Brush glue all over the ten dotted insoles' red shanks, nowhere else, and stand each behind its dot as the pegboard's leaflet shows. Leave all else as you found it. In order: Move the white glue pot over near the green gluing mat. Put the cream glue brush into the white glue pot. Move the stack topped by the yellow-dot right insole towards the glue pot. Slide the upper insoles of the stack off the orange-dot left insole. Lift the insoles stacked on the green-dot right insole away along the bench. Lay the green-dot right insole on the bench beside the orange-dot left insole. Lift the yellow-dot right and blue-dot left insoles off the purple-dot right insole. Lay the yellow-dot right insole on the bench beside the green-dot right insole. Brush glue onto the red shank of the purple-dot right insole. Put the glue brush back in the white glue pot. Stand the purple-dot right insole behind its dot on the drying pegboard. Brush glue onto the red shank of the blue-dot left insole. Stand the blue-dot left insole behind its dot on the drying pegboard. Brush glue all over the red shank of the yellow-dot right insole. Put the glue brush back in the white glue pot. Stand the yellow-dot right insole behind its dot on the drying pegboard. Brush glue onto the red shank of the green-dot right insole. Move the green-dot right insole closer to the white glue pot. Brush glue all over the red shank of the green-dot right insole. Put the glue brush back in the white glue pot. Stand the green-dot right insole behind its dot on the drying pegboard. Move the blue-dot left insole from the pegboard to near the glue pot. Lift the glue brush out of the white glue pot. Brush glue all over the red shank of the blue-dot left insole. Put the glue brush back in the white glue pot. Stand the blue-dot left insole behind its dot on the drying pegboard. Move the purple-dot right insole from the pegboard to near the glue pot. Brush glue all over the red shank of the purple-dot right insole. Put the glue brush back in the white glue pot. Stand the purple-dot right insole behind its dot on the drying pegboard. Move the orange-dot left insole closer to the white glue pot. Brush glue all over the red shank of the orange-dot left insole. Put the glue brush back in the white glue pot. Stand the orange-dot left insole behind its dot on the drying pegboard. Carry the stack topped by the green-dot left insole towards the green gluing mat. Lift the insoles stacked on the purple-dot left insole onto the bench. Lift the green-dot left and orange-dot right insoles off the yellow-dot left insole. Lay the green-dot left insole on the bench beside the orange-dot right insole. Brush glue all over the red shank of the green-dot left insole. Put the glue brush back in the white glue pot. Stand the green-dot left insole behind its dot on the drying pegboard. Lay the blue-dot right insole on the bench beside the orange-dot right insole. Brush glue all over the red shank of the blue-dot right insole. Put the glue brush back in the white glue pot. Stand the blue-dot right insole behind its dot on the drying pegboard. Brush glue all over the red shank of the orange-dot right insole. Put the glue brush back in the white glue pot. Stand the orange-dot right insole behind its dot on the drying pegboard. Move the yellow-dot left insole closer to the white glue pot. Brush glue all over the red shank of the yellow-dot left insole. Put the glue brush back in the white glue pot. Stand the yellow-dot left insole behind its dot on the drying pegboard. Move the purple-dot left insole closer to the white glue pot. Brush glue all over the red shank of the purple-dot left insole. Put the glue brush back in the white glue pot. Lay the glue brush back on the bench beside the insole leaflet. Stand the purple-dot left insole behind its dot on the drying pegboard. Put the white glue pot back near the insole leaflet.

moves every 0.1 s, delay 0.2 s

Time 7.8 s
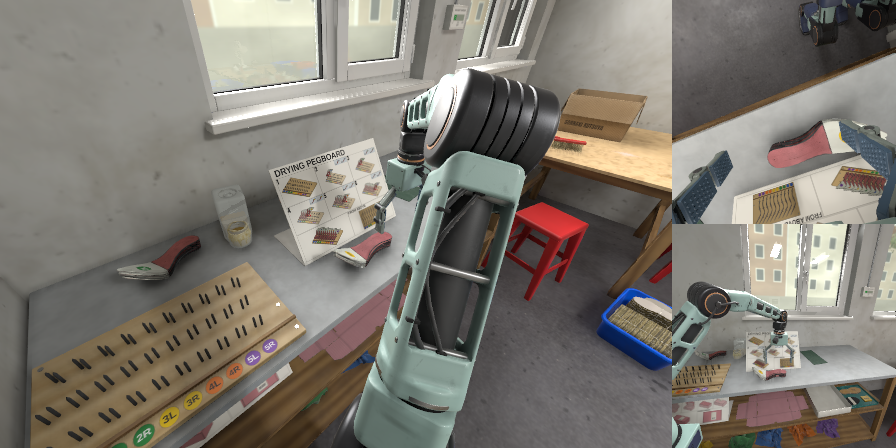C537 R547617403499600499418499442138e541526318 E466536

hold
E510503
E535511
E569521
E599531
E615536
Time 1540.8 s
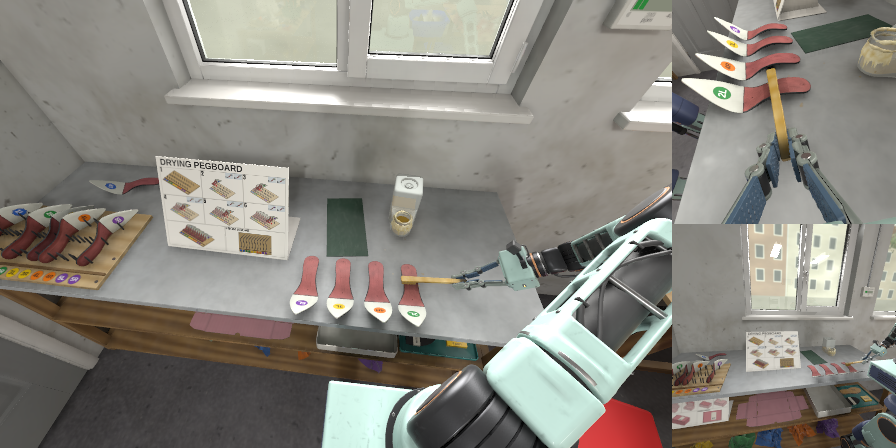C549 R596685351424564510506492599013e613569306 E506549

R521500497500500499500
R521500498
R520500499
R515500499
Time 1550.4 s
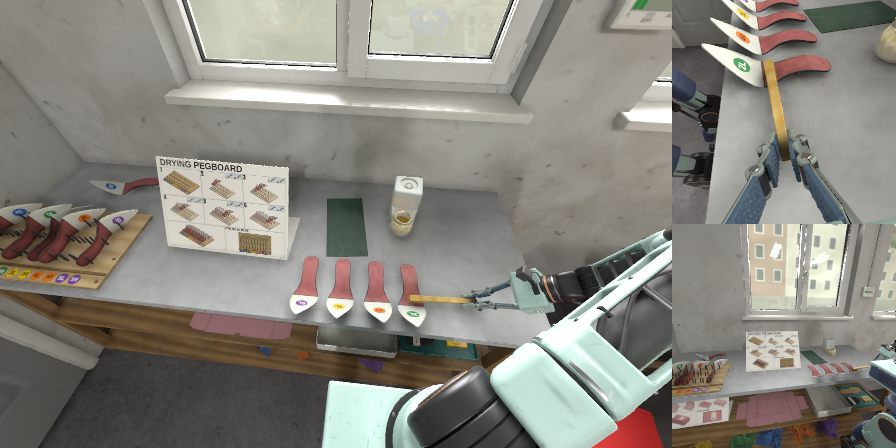C549 R602688338432572517505482598013e615561297 E506549

R509499500
R483497502
R463497503
R458499504
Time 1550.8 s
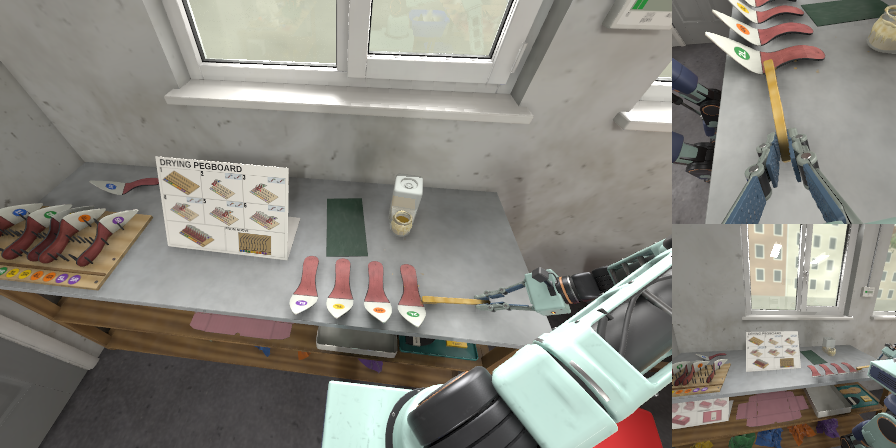C549 R608688337432572517505482598013e617564296 E506549

R468501503
R487502501499500500500
R507502499
R521501498500500499500
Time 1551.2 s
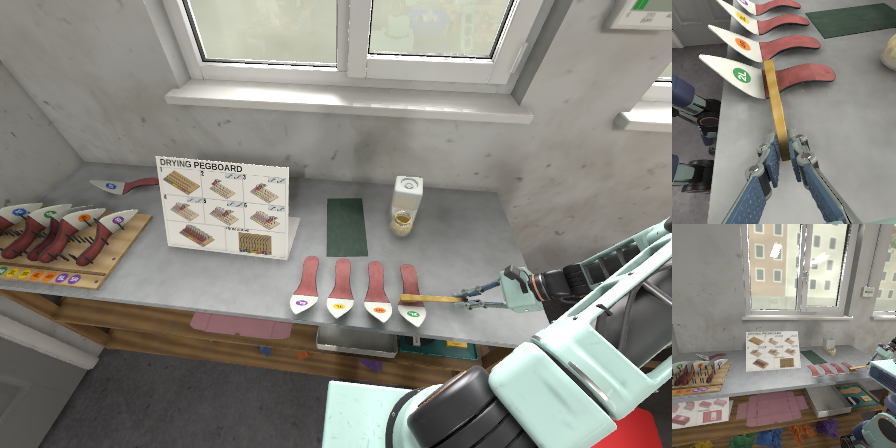C549 R593687338433572517505482598013e614558297 E506549

R527500498
R527500498
R526500498
R525500497
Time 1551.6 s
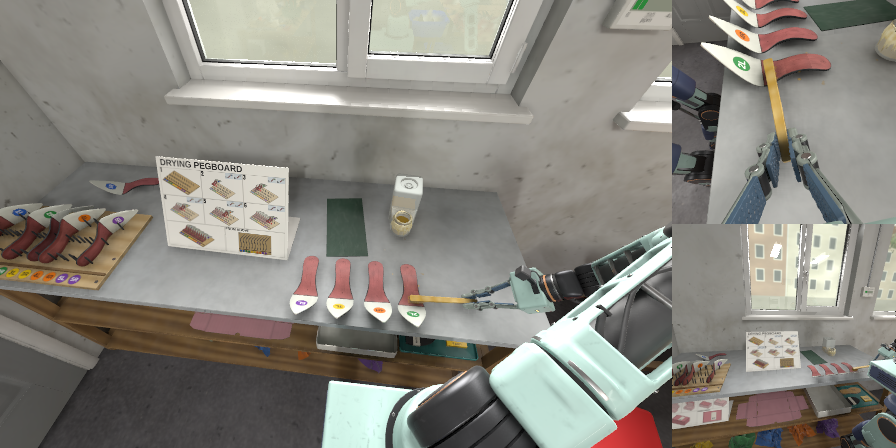C549 R602688338434573517505482598013e615560297 E506549

R509499499
R482497502
R463497504
R457499503
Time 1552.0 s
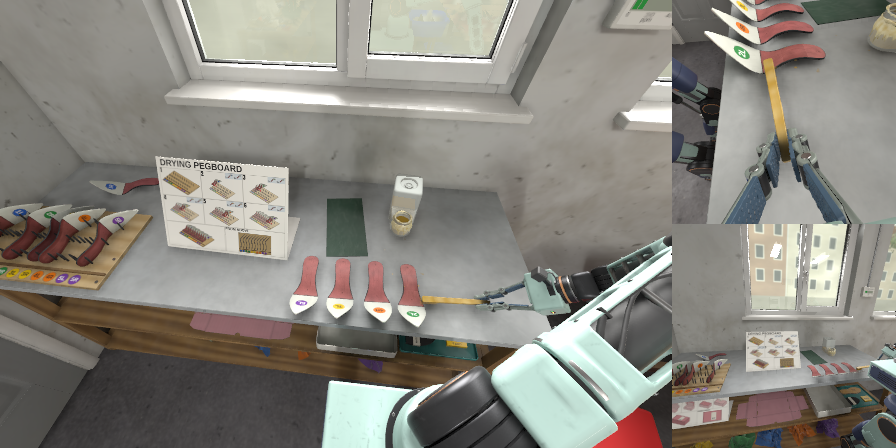C549 R609688337433573517505482598013e617563296 E506549

R469501502500501500500
R487502502
R507502500500500500500
R521501498
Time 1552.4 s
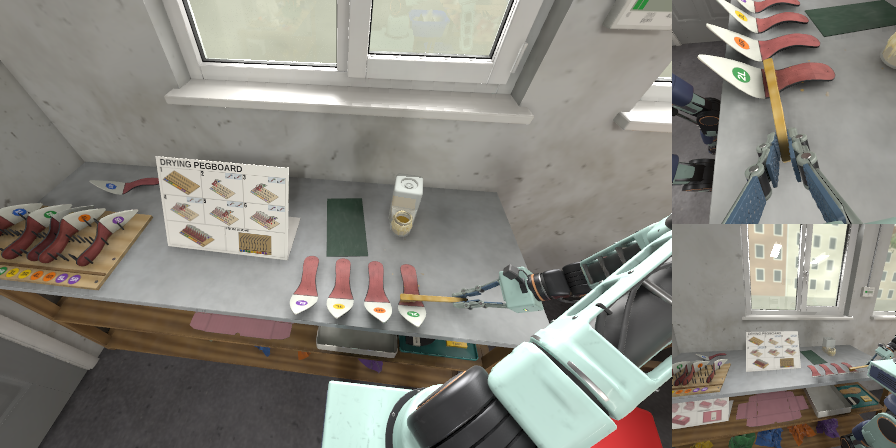C549 R593687338434573517506482598013e613556298 E506549

R527501497
R527500497500500499500
R526500498
R525500498
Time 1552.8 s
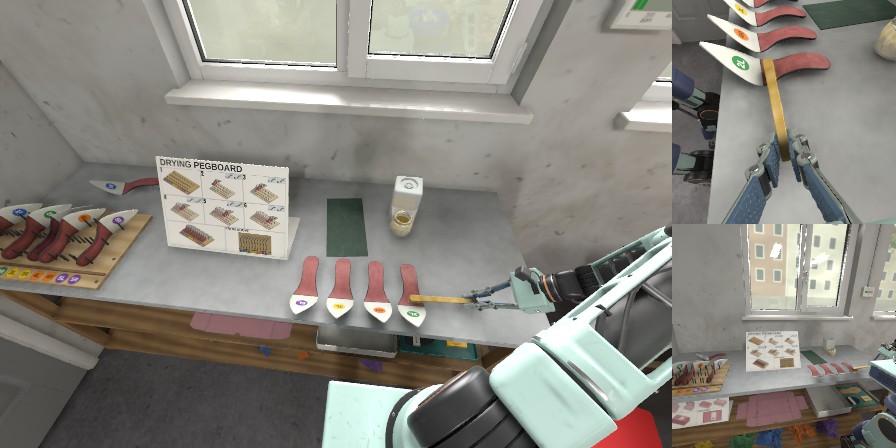C549 R602688338434573517506482598013e614559297 E506549

R509499499
R482497502
R462497504
R457499504
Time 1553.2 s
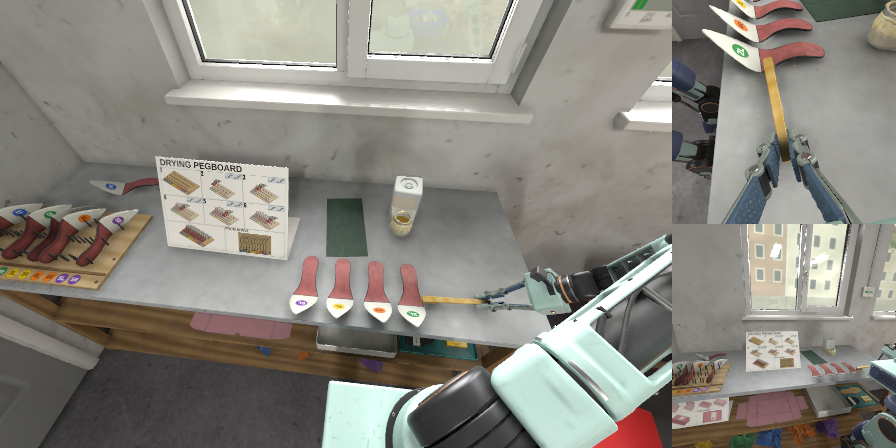C549 R609688337435574517506482598013e616562296 E506549

R469501502
R488502501500500500500
R507502500
R520501498
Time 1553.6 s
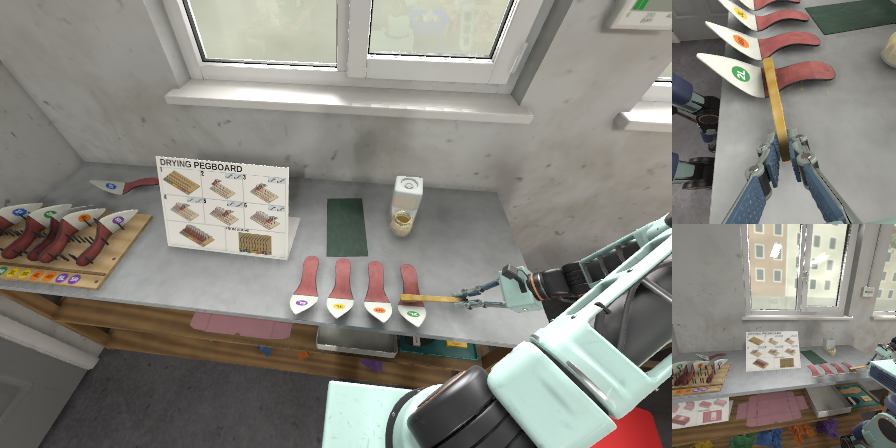C549 R593687338435574517505482598013e612556298 E506549

R527500497
R528500498500500499500
R525500498
R520500498
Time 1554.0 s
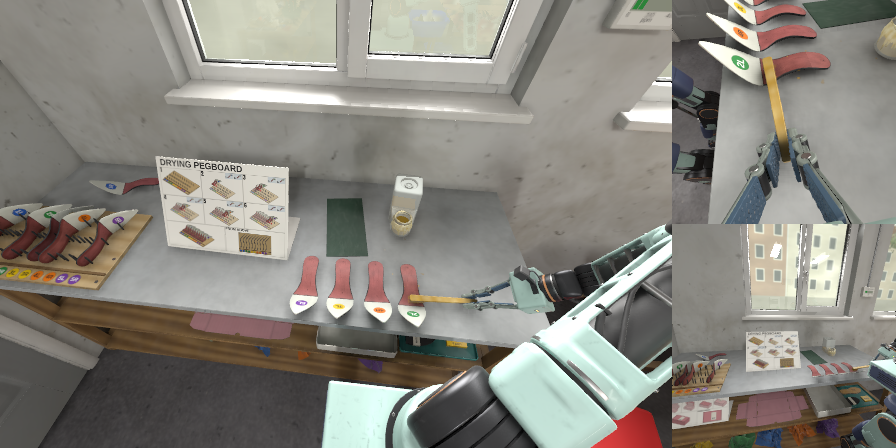C549 R602688338436574517505482598013e614558297 E506549

R514500499
hold
R501500500
hold
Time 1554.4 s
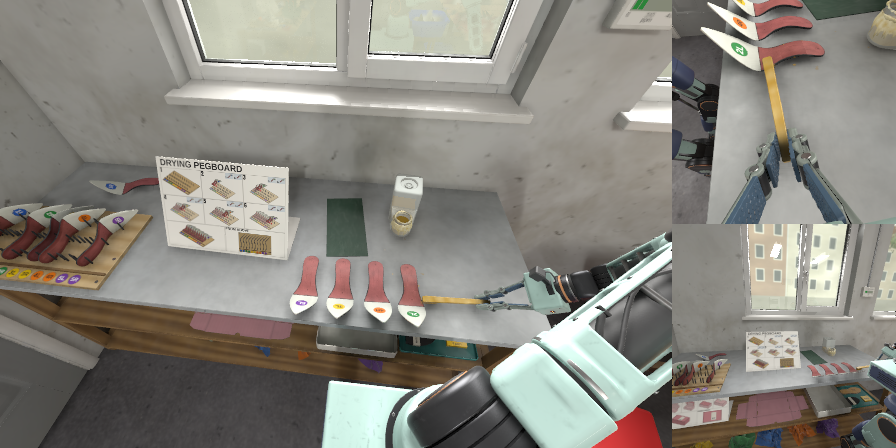C549 R609688337436575517505482598013e616561296 E506549

hold
R485498501
R469497503
R461498504
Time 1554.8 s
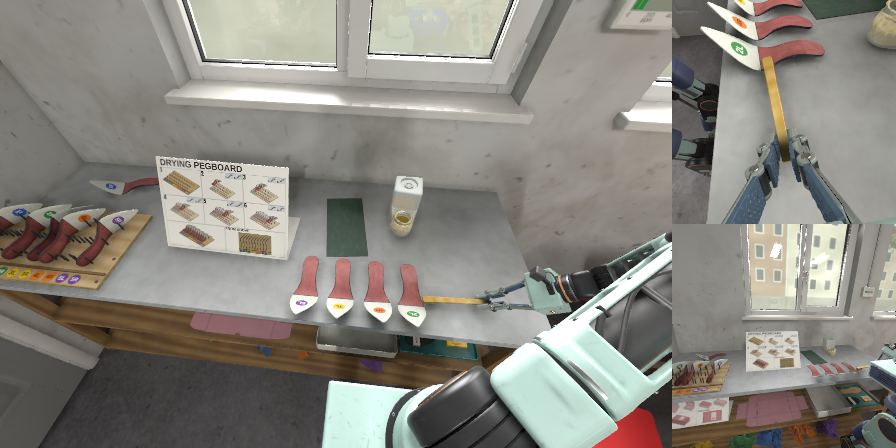C549 R609688337436575517506482598013e616561296 E506549

R463500503
R478502501500500500500
R497502500
R514501499500500500500e505505496
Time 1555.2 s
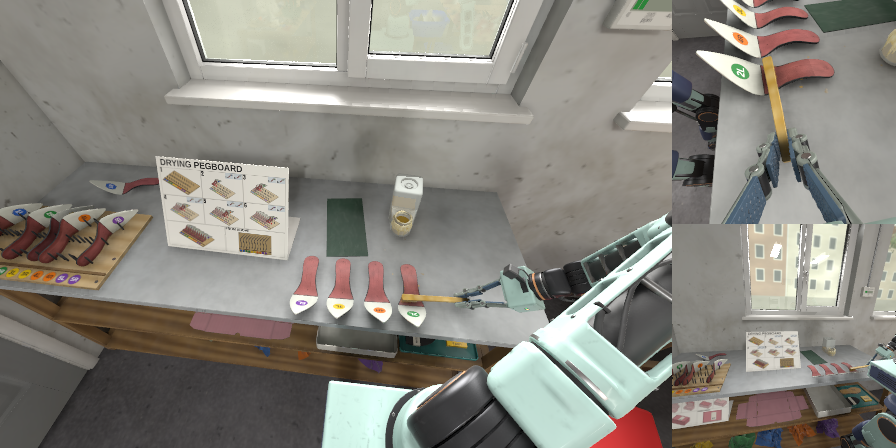C549 R593687338436575517505482598013e612555298 E506549

R525500498
R528500498
R527501497500500499500
R526501498
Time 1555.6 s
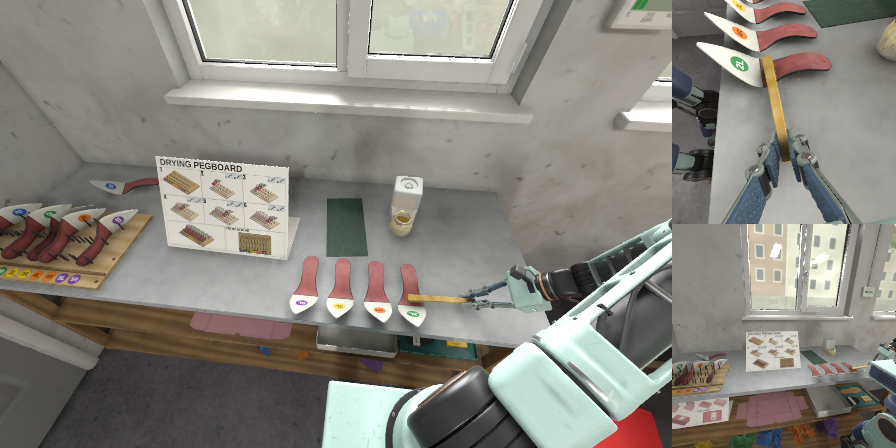C549 R600687338437576517505482598013e613556297 E506549

R519500498
R496498500
R471496503
R459497504
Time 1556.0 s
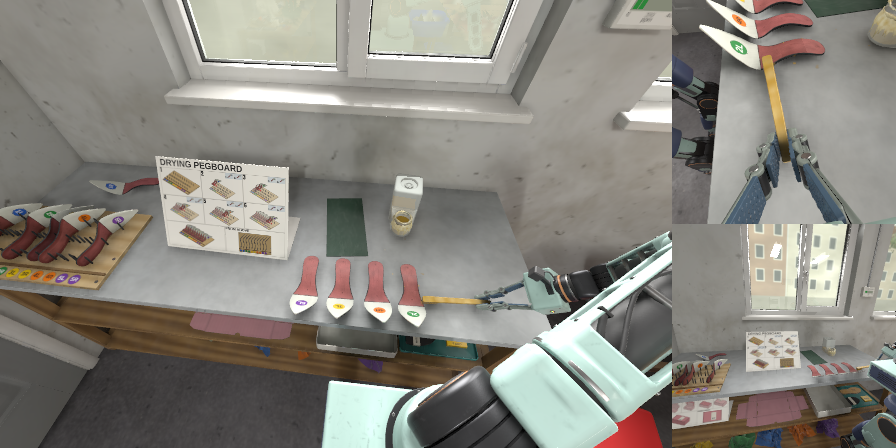C549 R609688337437576517505482598013e615560296 E506549

R461500503
R477502502500500500500
R497502501
R514501499
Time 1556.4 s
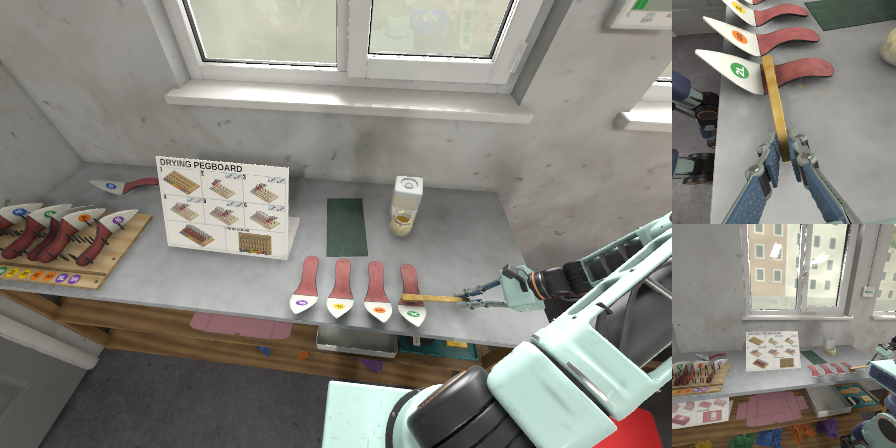C549 R593687338438576517505482598013e612554297 E506549

R525501497
R528500497499501499500
R527500498
R525500498500500499500
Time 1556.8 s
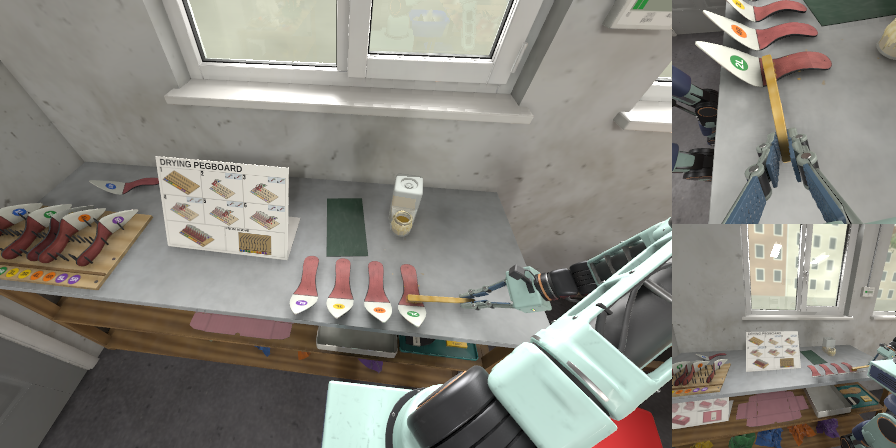C549 R599687338438576517505482598013e613556297 E506549

R520500498
R496498500
R471497503
R459498504
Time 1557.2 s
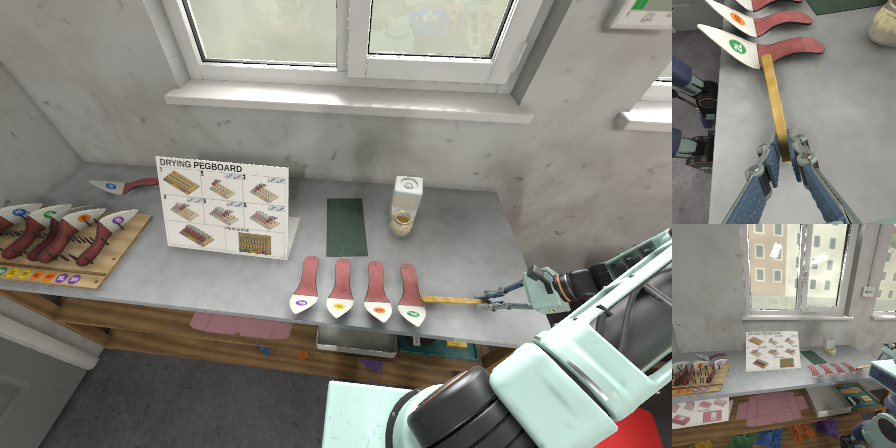C549 R609687337439577517506482598013e614559296 E506549

R461500503
R477502502
R497502501500500500500
R514501499
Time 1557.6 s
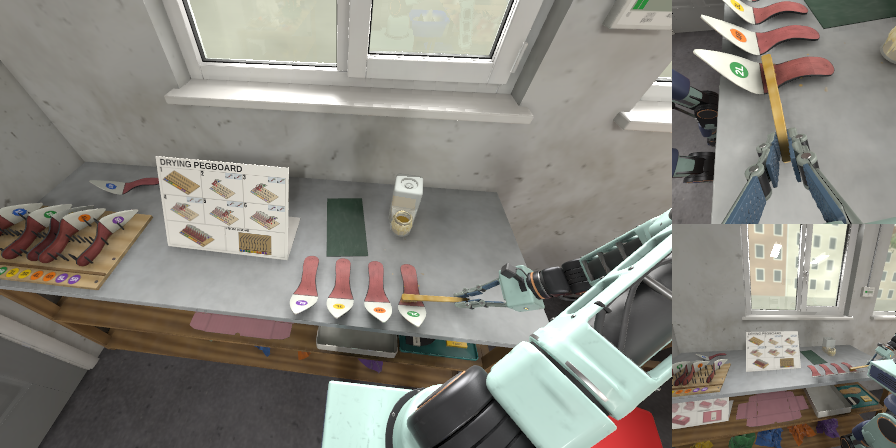C549 R593687338439578517505482598013e611553298 E506549

R525501497
R528500497
R527500498500500499500
R525500498
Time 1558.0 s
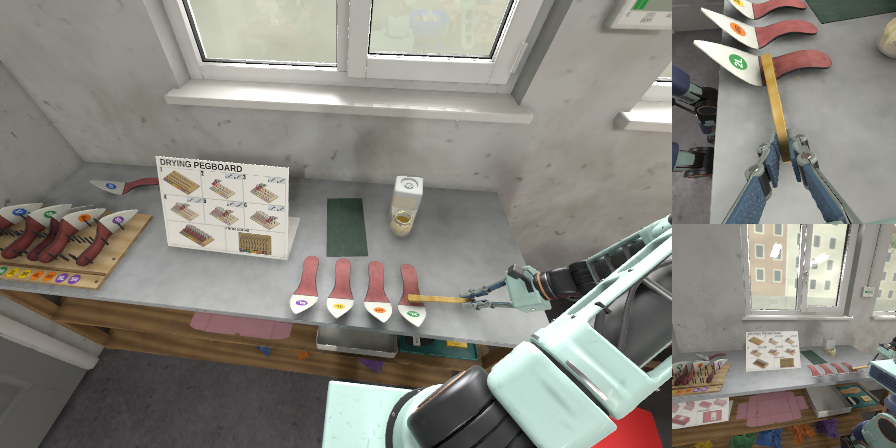C549 R600687338439577517505482598013e612555297 E506549

R519500498
R496498500
R471496503
R458498504
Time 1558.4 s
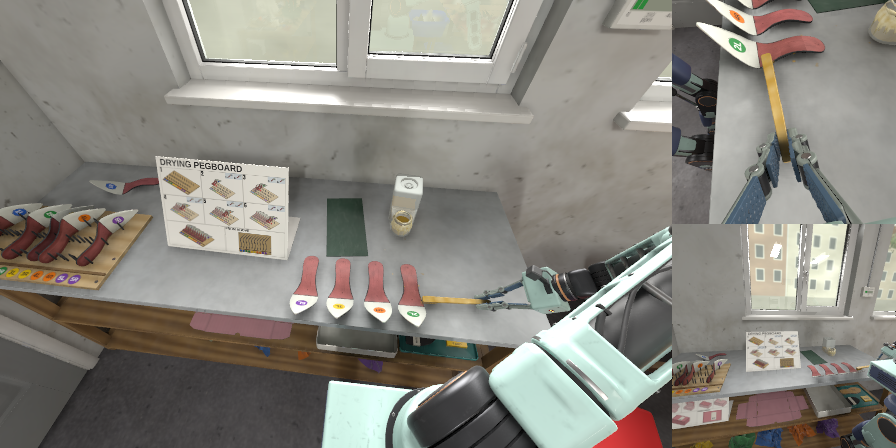C549 R609687337440578517505482598013e614558296 E506549

R461501504
R478502502
R497502500500500500500
R514501499
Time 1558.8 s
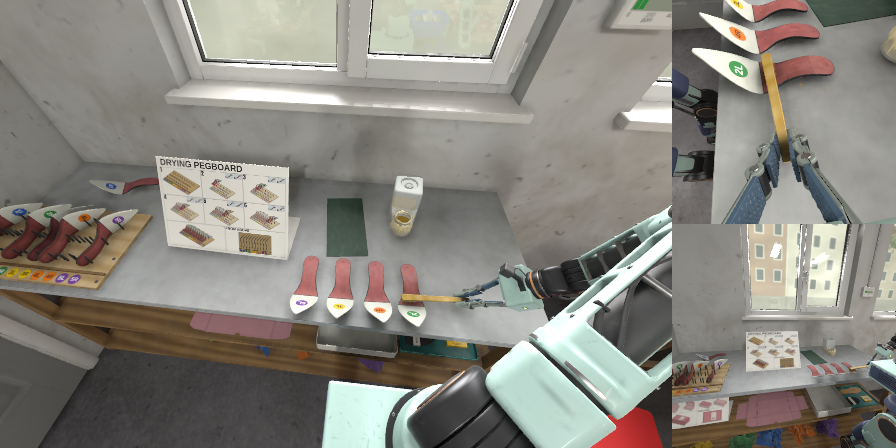C549 R593687338440578517505482598013e610552298 E506549

R525500498
R528500497500501499500
R527500497
R525501498
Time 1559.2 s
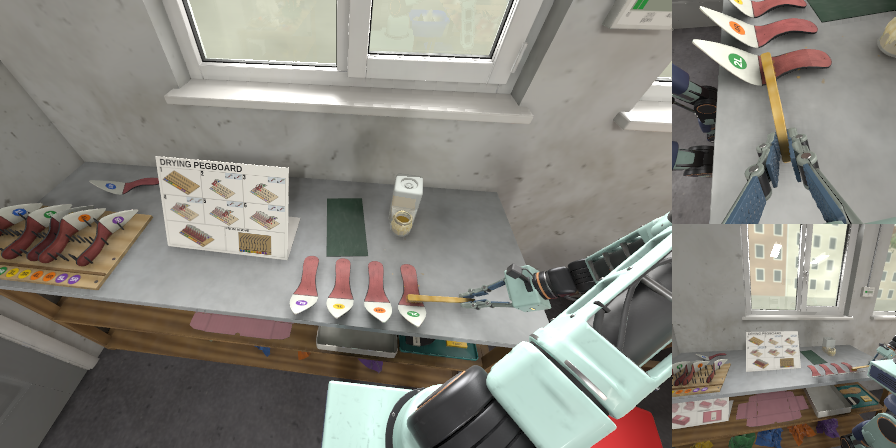C549 R600687338441579517505482598013e611554298 E506549

R520500499
R496498501
R470496502
R458498503
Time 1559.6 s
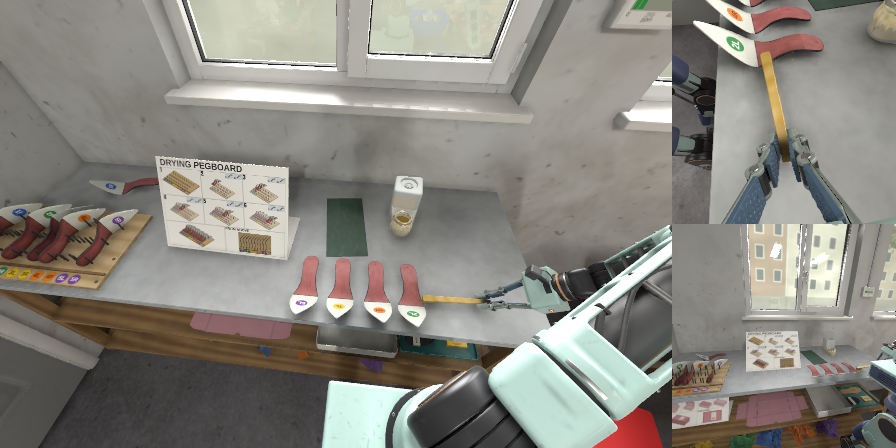C549 R609687337441579518506482598013e613557296 E506549

R461501503
R479502502
R497502501500499500500
R514501499
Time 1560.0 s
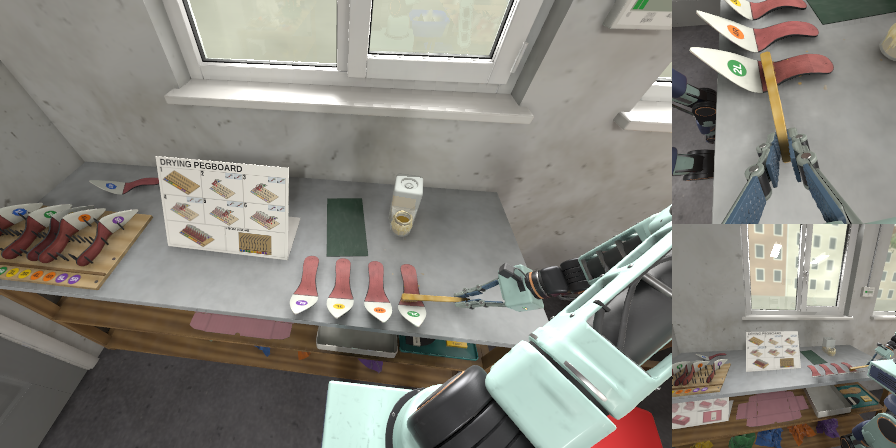C549 R593687338442579518506482598013e610551298 E506549

R524501498
R528500497500501500500
R527500497500501499500
R526500498
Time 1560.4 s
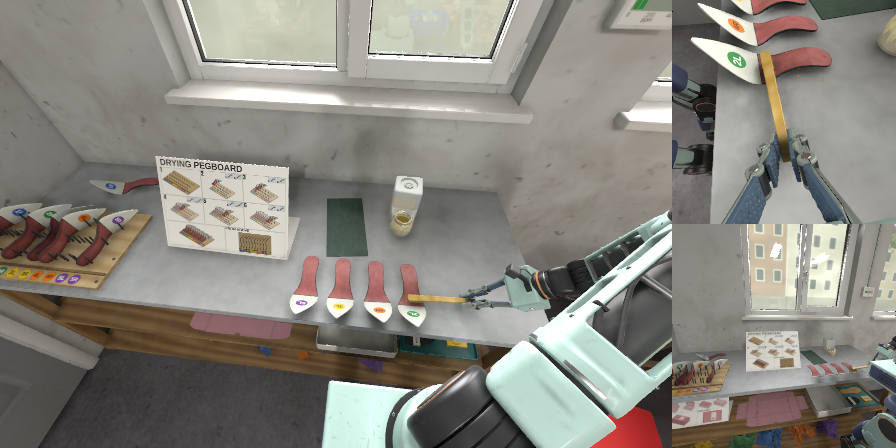C549 R600687338442579518505482598013e611553298 E506549

R519500499
R496498500
R471496502e492486499
R458497504e490484501
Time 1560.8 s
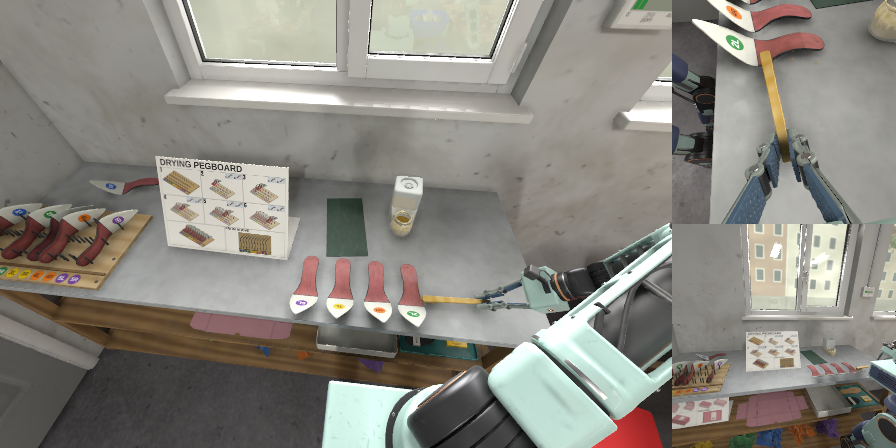C549 R609687337443580518506482598013e613556297 E506549

R460500504
R478503502500500500500
R498503500
R514501499500500500500
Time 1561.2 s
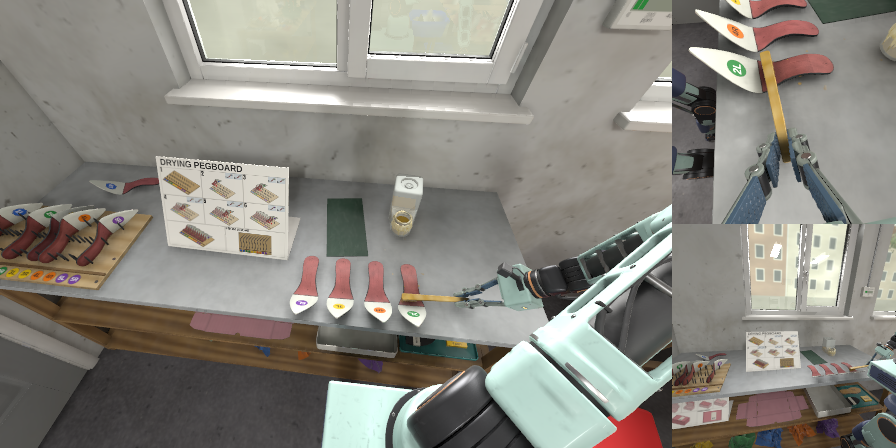C549 R593687338443580518506482598013e609551297 E506549

R524500498
R528500497
R527500497
R525501497500500499500
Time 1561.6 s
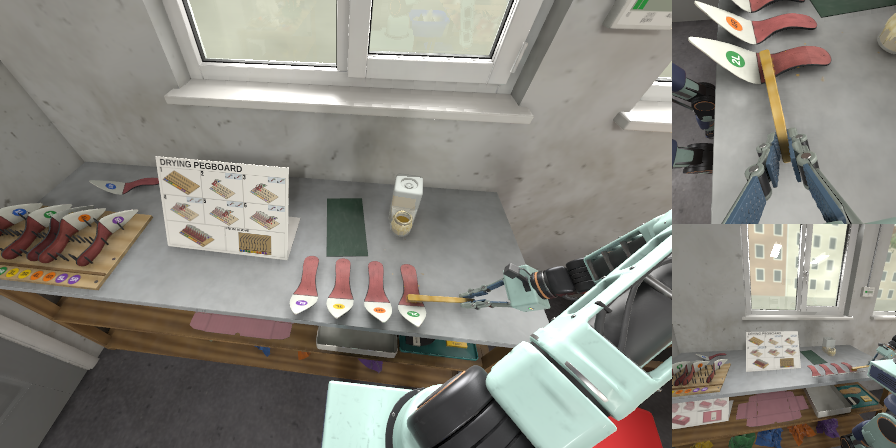C549 R600687338443580518506482598013e610552297 E506549

R519500499
R503493511504500499500
R487486524507500499500
R480486532497500500500
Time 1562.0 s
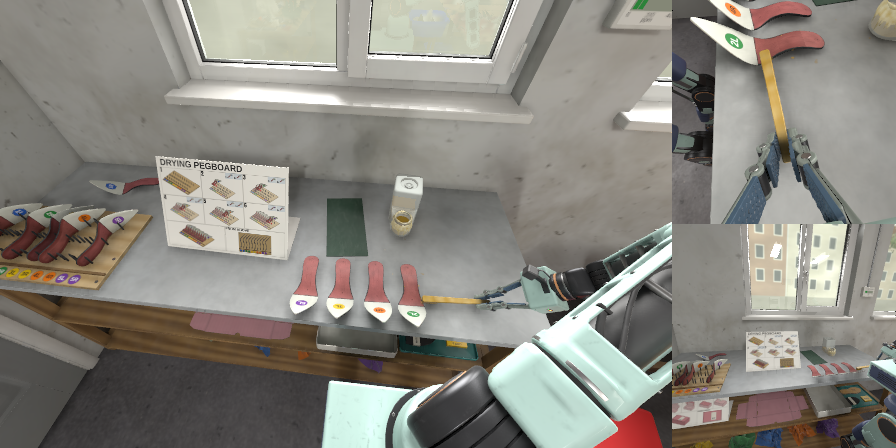C549 R609687338444581519506481598013e613555296 E506549

R481491533486500501500
R488497523488500501500
R495500508495500500500
hold
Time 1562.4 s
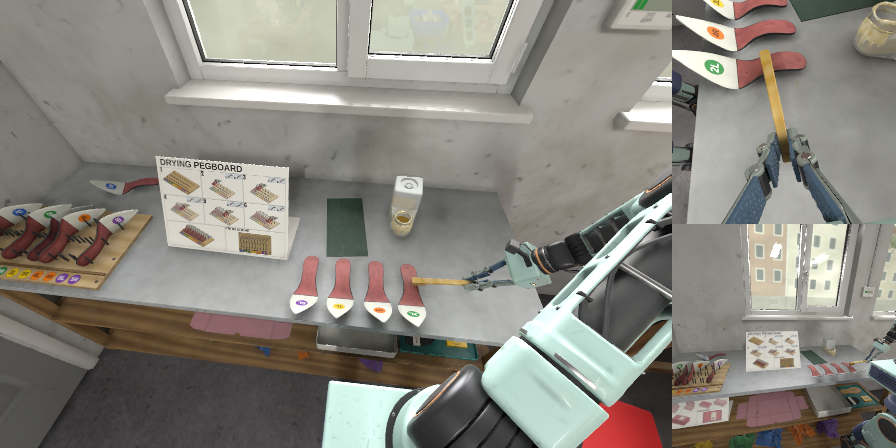C549 R601682351444582512505489599013e606553303 E506549

hold
R493501517485500501500
R486503532472500501500
R487506527478499500500
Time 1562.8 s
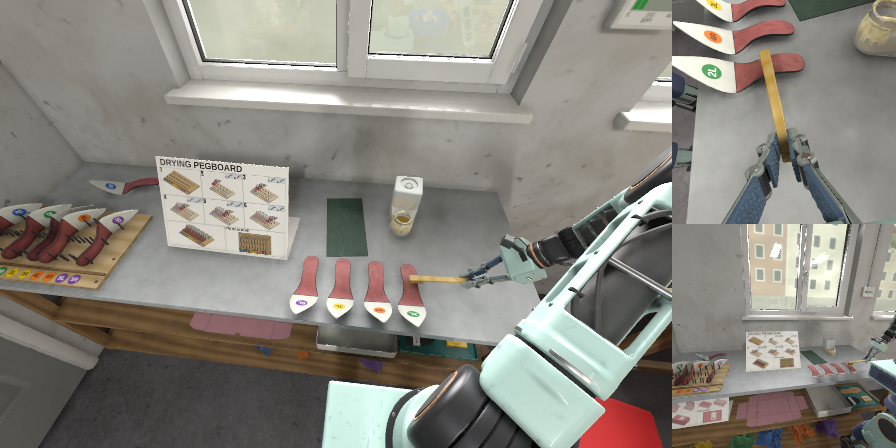C549 R601682352444582508506494600013e604553307 E506549

R495505512491500499500
R502503510498501500500
R501504517498500500500
R501505521
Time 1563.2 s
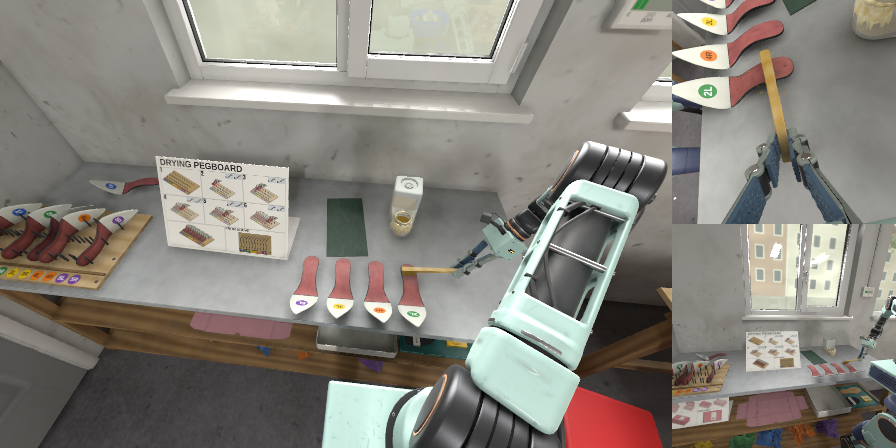C549 R597684362444582487506520598013e595565323 E506549

R503505519498500499500
R503505519500500499500
R502504516502500499500
R500496500503500499500
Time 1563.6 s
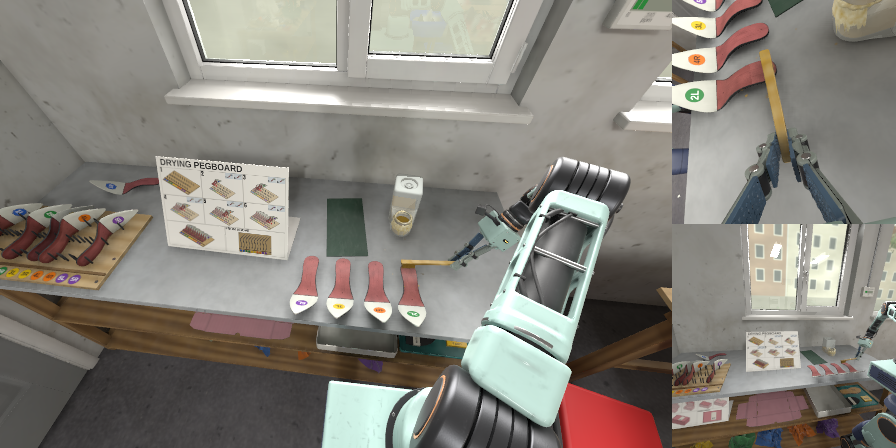C549 R598686370444581484505523597013e594574326 E506549

R497490482503500500500
R496489468
R496494464501500500500
R498499480
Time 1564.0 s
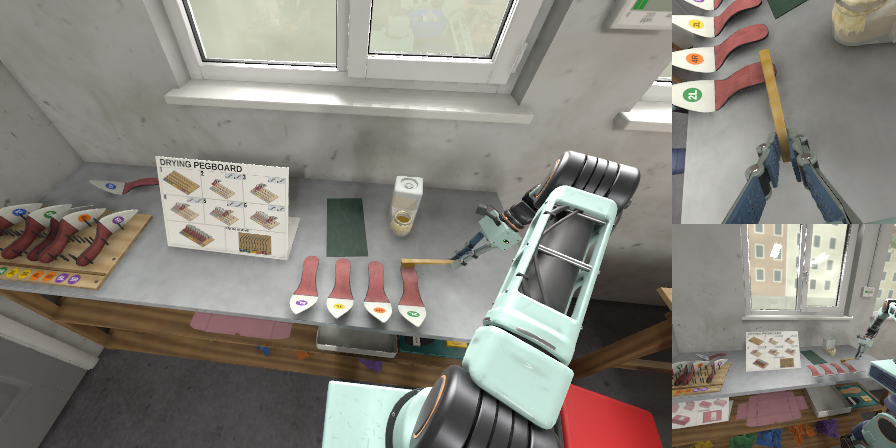C549 R597684367445583487505519598013e594571325 E506549

R500503500498499500500
R501505514497499500500
R501505519497500499500
R502504519498500499500
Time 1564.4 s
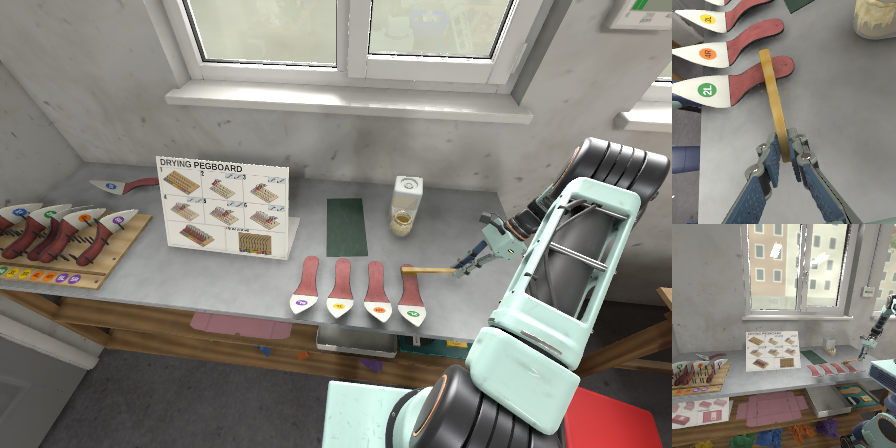C549 R597684361445583486505520598013e594564322 E506549

R503504519498500499500
R504505519500500499500
R503504516502500499500
R499497501503500500500
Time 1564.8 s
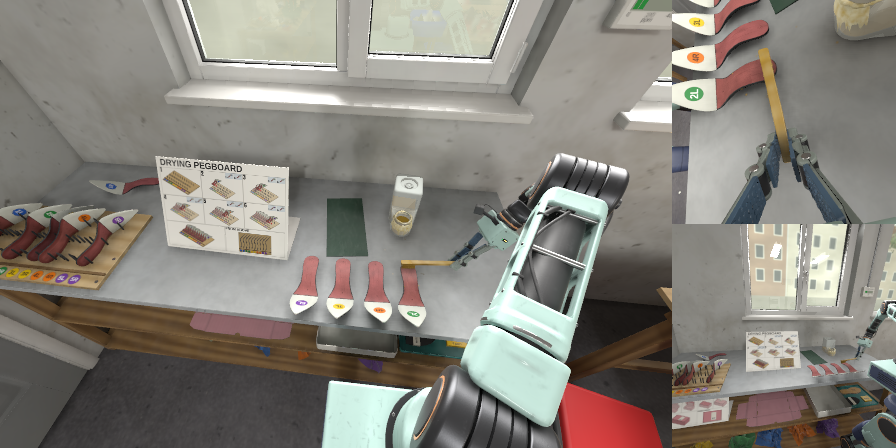C549 R598686370447583483505523597013e593573326 E506549

R497490483503501500500
R496489468503501500500
R496494464
R497499480499499500500
